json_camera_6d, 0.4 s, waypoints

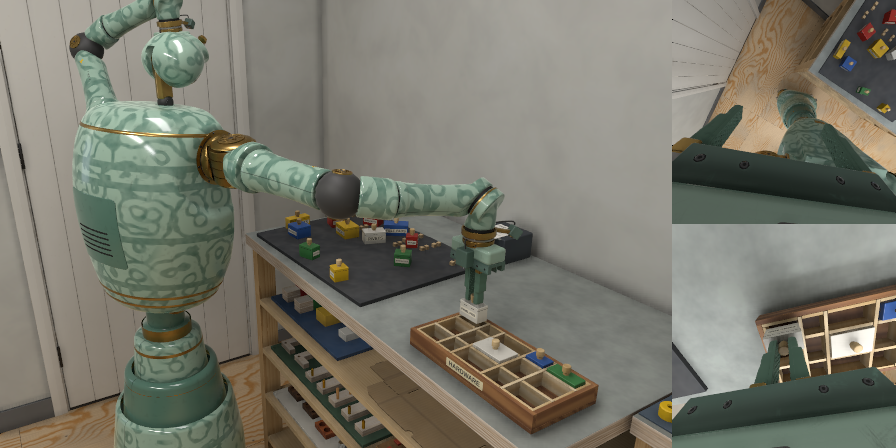R 290 151 1270, 1 94 33, 51 28 -81, 13. L -449 -424 1734, 7 91 41, 77 21 -60, 110. Base. Camera 680, -1 -94 -34
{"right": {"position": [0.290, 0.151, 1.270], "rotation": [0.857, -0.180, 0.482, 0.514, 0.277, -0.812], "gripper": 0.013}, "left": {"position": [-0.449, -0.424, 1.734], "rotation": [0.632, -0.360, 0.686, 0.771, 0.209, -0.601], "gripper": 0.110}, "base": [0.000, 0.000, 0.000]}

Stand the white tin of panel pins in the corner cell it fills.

{"right": {"position": [0.290, 0.160, 1.274], "rotation": [0.857, -0.181, 0.482, 0.515, 0.277, -0.811], "gripper": 0.000}, "left": {"position": [-0.448, -0.424, 1.735], "rotation": [0.632, -0.360, 0.686, 0.771, 0.209, -0.601], "gripper": 0.110}, "base": [0.000, 0.001, 0.000]}
